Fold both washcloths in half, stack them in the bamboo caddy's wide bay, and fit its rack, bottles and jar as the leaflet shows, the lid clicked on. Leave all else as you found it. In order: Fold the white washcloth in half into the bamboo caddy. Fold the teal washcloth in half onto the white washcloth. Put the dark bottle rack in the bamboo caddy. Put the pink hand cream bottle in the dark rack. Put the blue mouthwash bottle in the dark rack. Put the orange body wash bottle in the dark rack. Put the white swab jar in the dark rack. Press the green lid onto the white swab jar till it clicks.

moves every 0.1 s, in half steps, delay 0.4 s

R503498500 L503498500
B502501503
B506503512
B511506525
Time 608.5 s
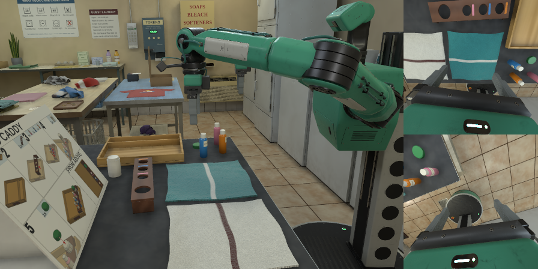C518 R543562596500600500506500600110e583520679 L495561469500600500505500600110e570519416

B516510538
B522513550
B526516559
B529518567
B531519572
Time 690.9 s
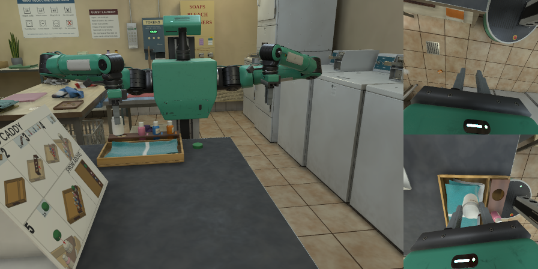C518 R419578535500600501470499595040e340529585 L573576583500600500490500600026e637543646

R497530523e490508510
R500522506
hold
R500500503499500499500
hold
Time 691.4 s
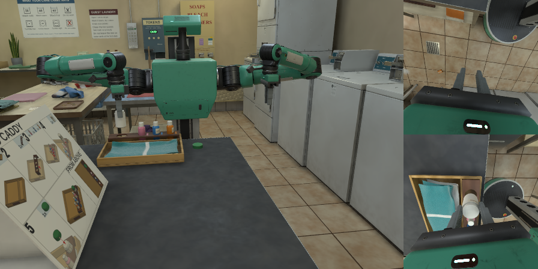C518 R415579557500600501470499595040e331533596 L573575583500600500490500600026e637543646

hold
R499498501
hold
R499506501
R497520497
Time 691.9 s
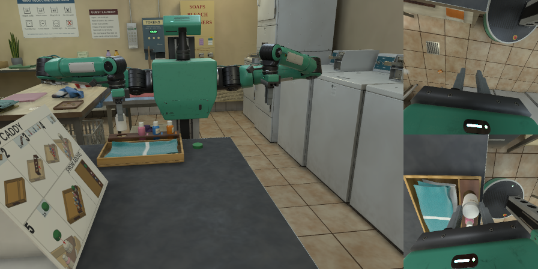C518 R415582558500600501470499595040e331533597 L573576583500600500490500600026e637543646

R499536496
R499544499
R499546501
R500544503
R500538503
R500528503
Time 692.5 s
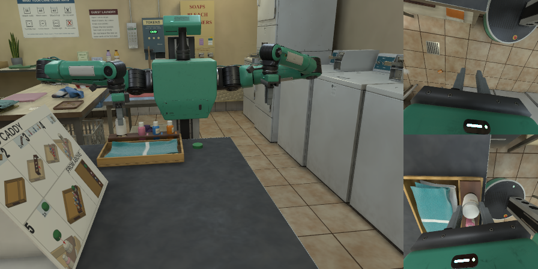C518 R415587557500600501470499595040e331535596 L573576583500600500490500600026e637543646

R500518503
hold
hold
hold
hold
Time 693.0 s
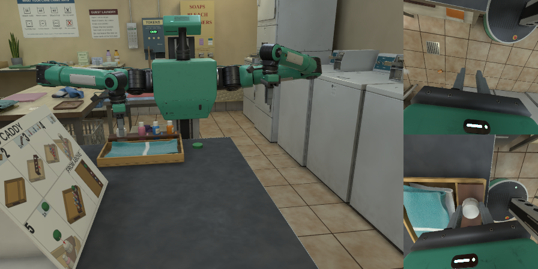C518 R415598557500600501470499595040e330539596 L573576583500600500490500600026e637543646

hold
R501498501
hold
hold
hold
R499500501500500500513
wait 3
R501486501e506486497
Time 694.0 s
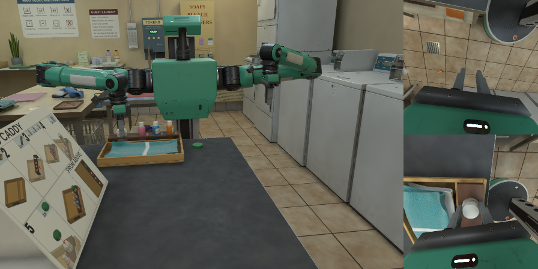C518 R415598557500600501470499595040e330540595 L573576583500600500490500600026e637543646

R504464501
R520442500
R544430499
R572432496500500500503
R592446496e573442432
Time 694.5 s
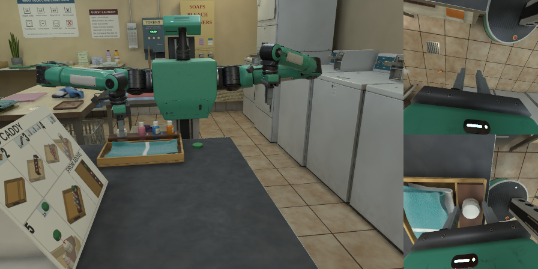C518 R415597557500600501470499595053e331539595 L573575583500600500490500600026e637543646

R603462496500500500503e582444429
R609472496e592452428
R610480494e597460431
R610488494e599466438
R609494496499500499503
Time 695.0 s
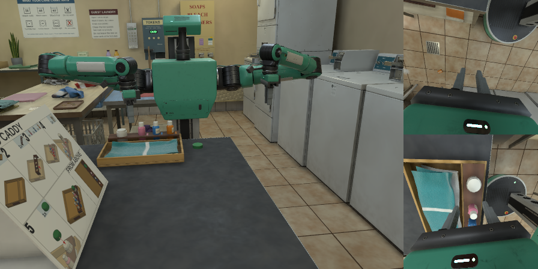C518 R429582556500600501470499595056e341528585 L573576583500600500490500600026e637543646

R612500496
R610510497
R606522496e605496457
R600536496501500499503e603504462
R593554497
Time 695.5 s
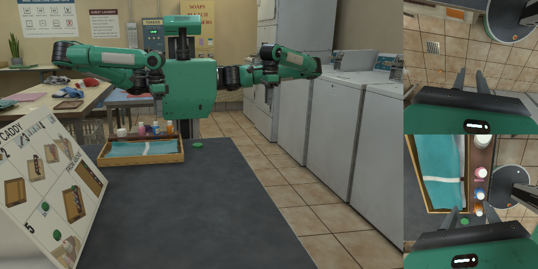C518 R458577555499600501470499595060e367517568 L573576583500600500490500600026e637543646

R574572497499500499500
R552586499
R531584500
R511566500
R501540501
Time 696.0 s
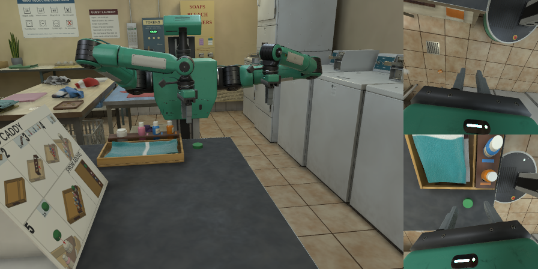C518 R486585554499600502470498595063e394517557 L573576583500600500490500600026e637543646

R497518503
hold
hold
hold
hold
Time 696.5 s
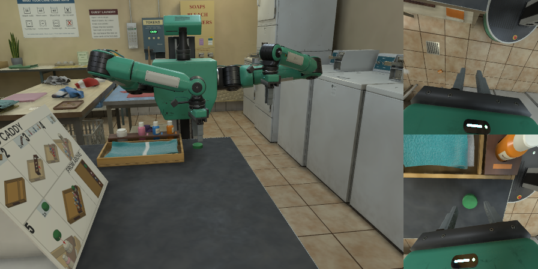C518 R495603553499600501470499595063e404526552 L573576583500600500490500600026e637543646

hold
R496498501
hold
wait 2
R499516499e506508497
R499534499e510512496
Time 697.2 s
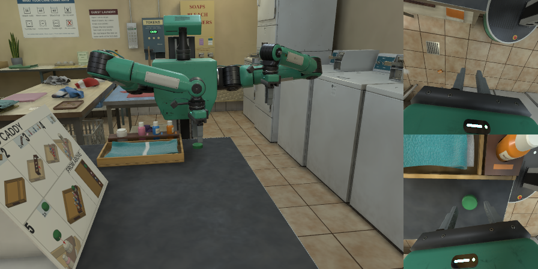C518 R494604553500600501470499595063e404526552 L573576583500600500490500600026e637543646

R499540499e507522493
R499530499e506520494
R497516500
hold
hold
R499498501500500500460
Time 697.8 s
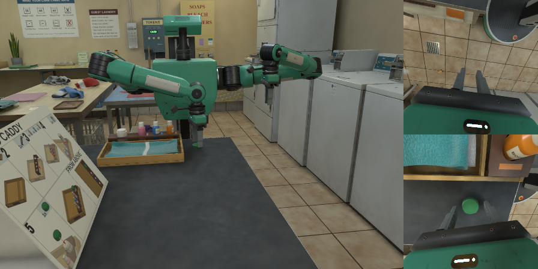C518 R494610553500600501470499595063e405529551 L573576583500600500490500600026e637543646

R499498501500500500460
R499498501500500500460
R499498501500500500460
R499498501500500500490
R499498501500500500490
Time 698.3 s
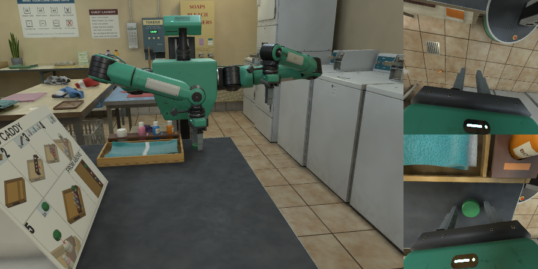C518 R494612552500600501470499595060e405530551 L573576583500600500490500600026e637543646

R499498501500500500490
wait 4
R497478503
R496452501
R487426501
R476410501
R458406503
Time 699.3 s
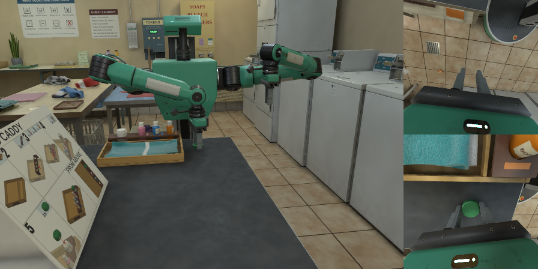C518 R494612552499600501470499595042e406530551 L573576583500600500490500600026e637543646

R441410503e438456528
R425422504
R415434506500500500500
R408446507
R402456507
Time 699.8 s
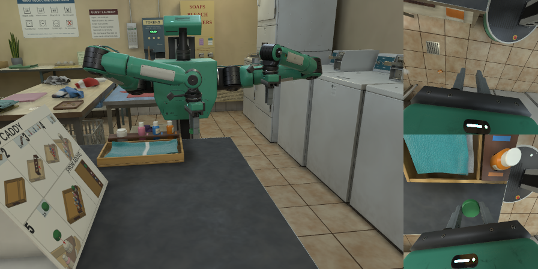C518 R490593553500600501470499595042e398521555 L573576583500600500490500600026e636543646

R398464509e407500545
R395470509e407504551
R395476509e407512554
R393482509e410522557
R390488509e411530561
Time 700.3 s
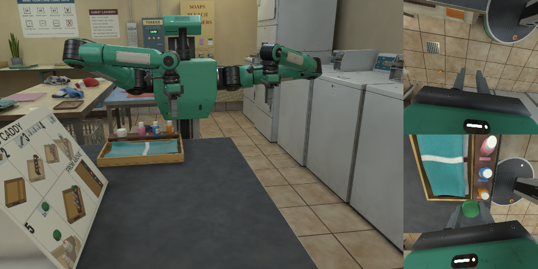C518 R468577554500600501470499595042e375516564 L573576583500600500490500600026e637543646

R391494507e415534565
R393506509e419542567
R397518510e427548565
R415538509e441552554
R438556506e460544540
